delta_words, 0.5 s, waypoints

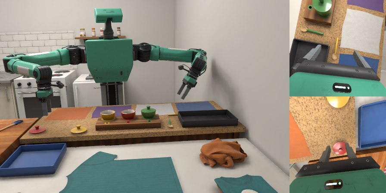R -530 394 1277, -1 100 -1, 5 -1 -100, 50. L 208 373 1475, -50 86 -3, -5 1 100, 110. Base. Camera 503, -1 25 97, 100 3 0

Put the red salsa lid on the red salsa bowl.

R left 62 down 30 near 9 tipaway 0 L right 0
